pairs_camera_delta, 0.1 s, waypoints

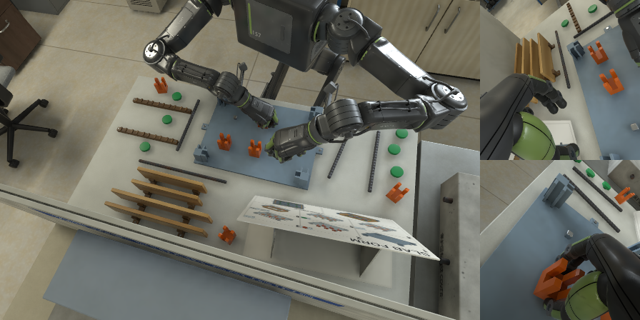R 86 -136 1053, 12 41 90, 95 22 -22, 31, tips 15 22 124, 24 68 126, 6 69 125, -10 42 56, -22 42 51. L 130 -21 807, 8 44 89, 99 6 -12, 49, tips 15 -15 124, 24 -79 125, 7 -79 125, -10 -40 66, -21 -39 59. Base. Camera 916, -9 -44 -89

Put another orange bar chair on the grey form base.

R: position x=+0 y=+0 z=+0 rotation rx=-0.6 ry=-0.5 rz=+0.2 grip=-14 thumb thumb_x=+0 thumb_y=+8 thumb_z=-2 index index_x=-2 index_y=-5 index_z=-1 middle middle_x=+0 middle_y=-4 middle_z=-1 ring ring_x=+0 ring_y=+0 ring_z=+0 little little_x=+0 little_y=+0 little_z=+0 | L: position x=+0 y=+0 z=+0 rotation rx=-0.2 ry=+0.3 rz=+0.2 grip=+1 thumb thumb_x=+0 thumb_y=+1 thumb_z=+0 index index_x=+0 index_y=+0 index_z=+0 middle middle_x=+0 middle_y=+0 middle_z=+0 ring ring_x=+0 ring_y=+0 ring_z=+0 little little_x=+0 little_y=+0 little_z=+0
